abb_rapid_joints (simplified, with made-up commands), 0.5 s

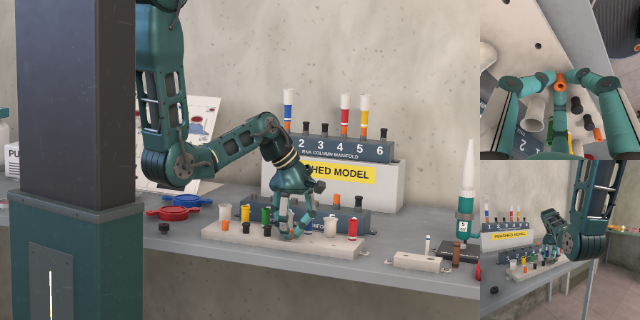R joints 7 1 106 -24 -74 -143, 427 -88 39, 0 0 -100, -71 70 0, 16, tips 0 -15 152, 14 8 153, -15 9 153. Torso joints 787. Base. Camera -1019 -1038 551, 78 59 -20, 61 -79 3
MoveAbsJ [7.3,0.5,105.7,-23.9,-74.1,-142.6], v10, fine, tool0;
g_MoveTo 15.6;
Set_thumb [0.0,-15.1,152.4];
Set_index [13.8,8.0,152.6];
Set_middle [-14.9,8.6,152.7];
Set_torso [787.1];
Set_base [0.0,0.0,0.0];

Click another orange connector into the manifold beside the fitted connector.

MoveAbsJ [7.2,1.4,108.8,-23.6,-77.7,-144.2], v40, fine, tool0;
g_MoveTo 0.0;
Set_thumb [0.0,-2.5,146.6];
Set_index [-1.8,-1.0,143.7];
Set_middle [0.1,-0.5,144.2];
